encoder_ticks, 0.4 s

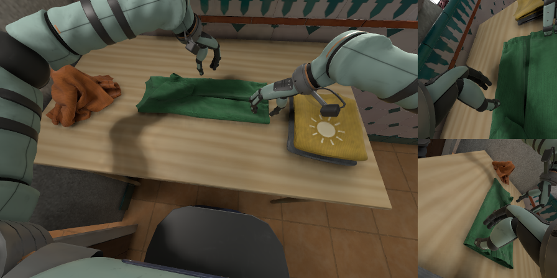R joints 77 65 -54 115 114 -70 2, 490 -98 837, 0 0 -100, 17 99 0, 34, tips 13 16 104, 17 63 105, 4 63 105. L joints 96 54 -67 93 103 -76 41, 606 80 871, -9 7 -99, -73 68 12, 34, tips 13 -16 104, 18 -63 105, 3 -63 106. Torso joints 124. Base. Head 8 48. Camera 219 11 1203, 41 9 -91, 13 -99 -4
2919,2783,1439,3354,3344,1255,2070,34,13,16,104,17,63,105,4,63,105,3146,2665,1286,3110,3225,1188,2509,34,13,-16,104,18,-63,105,3,-63,106,124,0,0,2048,2138,2595

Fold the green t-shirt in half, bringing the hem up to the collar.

2917,2781,1439,3353,3345,1255,2063,34,13,16,104,17,62,105,4,63,105,3143,2557,1318,3014,3253,1207,2329,34,13,-16,104,18,-63,106,3,-63,106,124,0,0,2048,2138,2595
